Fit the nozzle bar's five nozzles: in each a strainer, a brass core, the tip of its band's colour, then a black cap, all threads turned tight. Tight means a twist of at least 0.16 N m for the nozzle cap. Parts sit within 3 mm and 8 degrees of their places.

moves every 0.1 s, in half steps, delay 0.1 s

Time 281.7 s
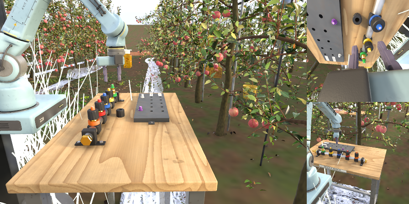C518 R462542453500600500411500455043e400437465

R507550496500414500500
R503552497500416500500
R501556498500416500500
R501556498500424500500
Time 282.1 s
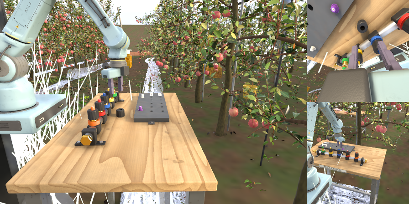C518 R463554452500600500455500410043e408441459

R502552499500436500500
R502542499500454500500
R500534500500470500500
R500520500499484498500
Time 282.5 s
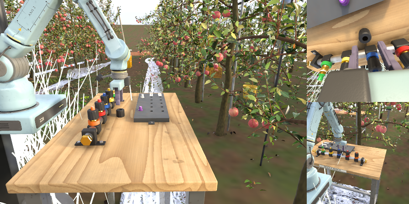C518 R464564451499600500497500400043e415446454

hold
hold
hold
hold
R499520498
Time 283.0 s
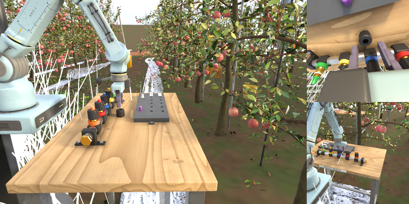C518 R464566451500600500501500400043e416447454

R499540498
R501546498
R501536496
R499520496
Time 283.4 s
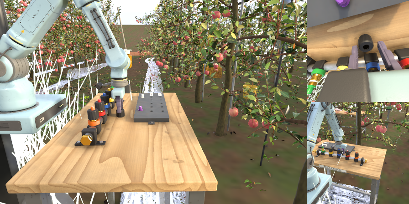C518 R464573451500600500501500400043e421451453

hold
hold
hold
R500500500500500500480
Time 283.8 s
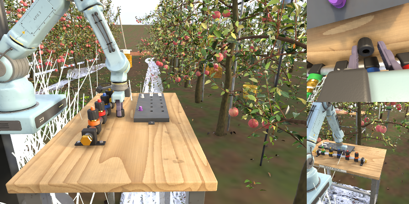C518 R463575451500600500501500400043e422452453

hold
hold
hold
hold
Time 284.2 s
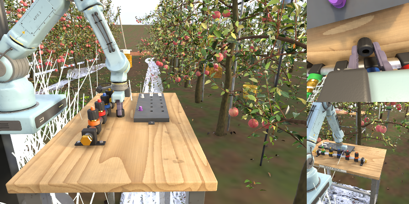C518 R463575451500600500501500400033e422452453

hold
hold
hold
R501480502500490500500
R501460502500476500500
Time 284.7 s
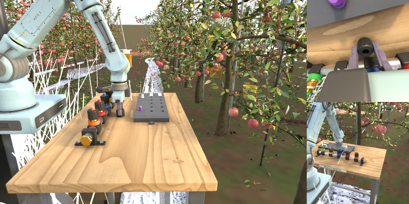C518 R463575451500600500502500400032e422452453

R497446503500450500500
R496440507499426502500
R495440512498412501500
R492446515500408500500
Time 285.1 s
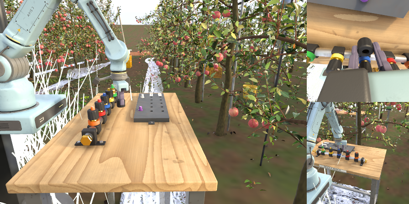C518 R463563452500600499544500410032e415446450

R489452518501408502500
R488458524501408502500
R486464529500408500500
R483470532500408500500
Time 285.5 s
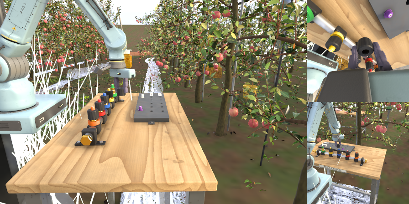C518 R461553457499600500591500459032e408441445

R482476537500406500500
R481480541501406502500
R477486542501406502500
R476490545502408499500
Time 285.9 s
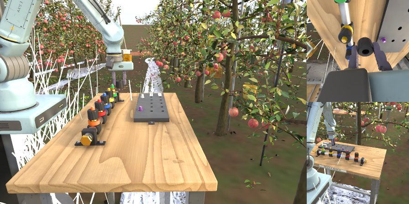C518 R457547465499600500596501528032e403438443

R476494547502406499500
R477494549500408500500
R475496549501416502500
R474500547501428502500
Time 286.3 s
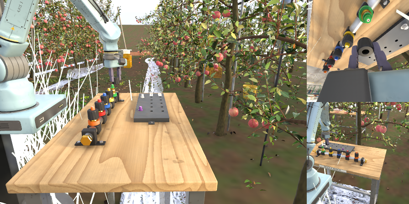C518 R451546475500600500556500583032e402438443

R480506537500446500500
R487512527500464500500
R494508514500482500500
hold
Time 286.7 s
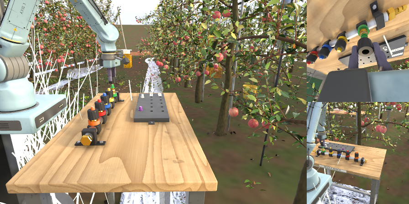C518 R447547483500600500523500597032e404439443

R500500500
hold
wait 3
R500502500
R498504501
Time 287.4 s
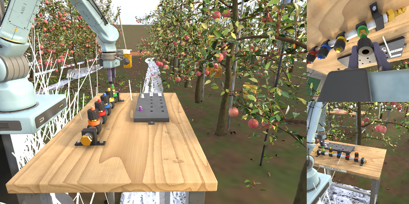C518 R448548483500600500522500597032e404439444

R498506501
R500508500
R502510499
R500510500
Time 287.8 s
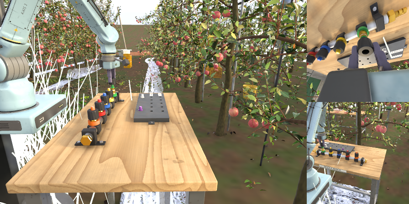C518 R447549483500600500522500597032e405439444

R500510500
R500510500
R500510500
R500510500
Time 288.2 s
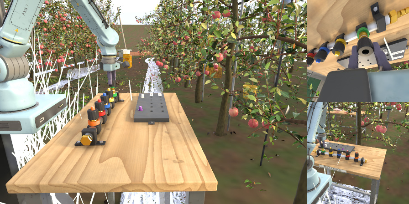C518 R447551483500600500522500597032e407440444

R500512500
R500512500
R500510500
R500510500
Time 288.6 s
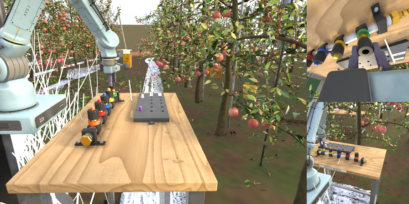C518 R447554483500600500522500597032e408441445

R500510500
R500510500
R500510500
R500510500
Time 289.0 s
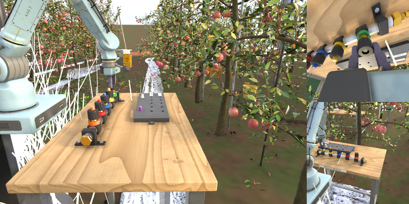C518 R447556483500600500522500597032e410442445

R500508500
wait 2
R499502498
R498498499
R498500499
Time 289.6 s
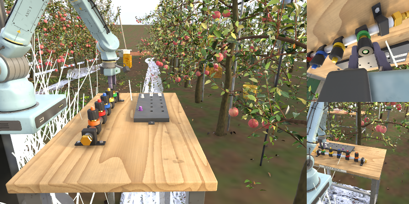C518 R447556483500600500522500597032e410443445

R500502500
R502506499
hold
R502508499
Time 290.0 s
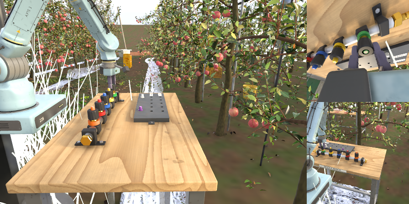C518 R447556483500600500522500598032e410443445

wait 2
R502502499
R502498501
R502500501
R500502500
